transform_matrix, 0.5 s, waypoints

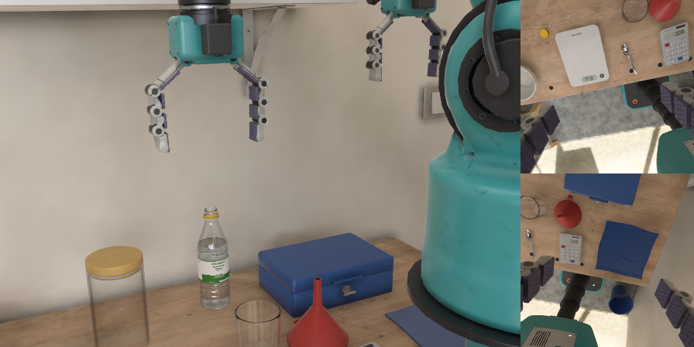R 541 -121 473, 0 0 -100, 0 -100 0, 116. L 425 285 421, 0 0 -100, 0 -100 0, 116. Camera -231 518 570, 88 -40 -26, -42 -91 -2
right matrix: 1.000 0.000 -0.001 0.541 0.000 -1.000 -0.001 -0.121 -0.001 0.001 -1.000 0.473; gripper: 0.116
left matrix: 1.000 0.000 -0.001 0.425 0.000 -1.000 0.000 0.285 -0.001 0.000 -1.000 0.421; gripper: 0.116

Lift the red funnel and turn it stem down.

right matrix: 1.000 0.000 -0.001 0.543 0.000 -1.000 0.000 -0.074 -0.001 0.000 -1.000 0.409; gripper: 0.093
